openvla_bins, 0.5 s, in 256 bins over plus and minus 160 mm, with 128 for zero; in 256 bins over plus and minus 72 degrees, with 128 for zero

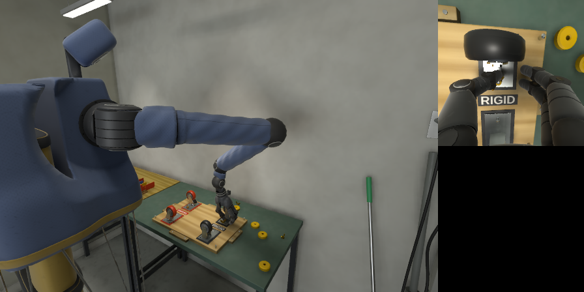R 54 443 1339, 22 91 35, 80 4 -60, 34, tips 0 -29 177, 15 28 178, -15 28 178. Base. Camera 826, -1 -97 -26

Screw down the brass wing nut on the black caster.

131 129 125 128 128 128 36 128 131 127 128 128 128 128 128 128 128 128 128
